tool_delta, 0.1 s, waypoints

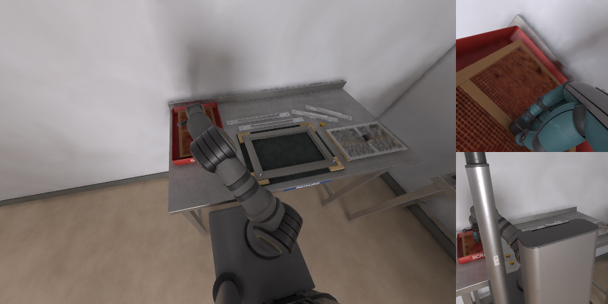R -165 589 588, -2 100 1, -19 -2 98, 5, tips 12 29 104, 19 46 105, 4 47 104. Base. Head -12 54. Camera 630, 0 81 58, 100 0 0

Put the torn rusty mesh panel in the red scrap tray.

R500500522503500501495t507542472i496478488m499480488 B500501500 E495499
